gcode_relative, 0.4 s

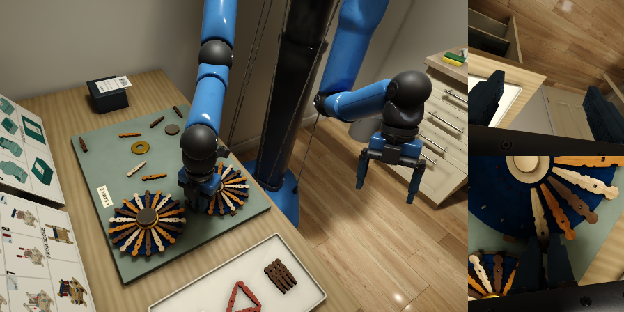R 553 106 58, 0 0 -100, -17 98 0, 11. L 325 461 201, 29 29 -91, -4 96 29, 94. Base. Camera 873 402 693, -59 -38 -72, -61 79 8

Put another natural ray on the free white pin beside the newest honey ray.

T1 G91 G1 X0.0 Y-0.7 Z-3.4 A0.0 B0.0 C-0.6 S0.2
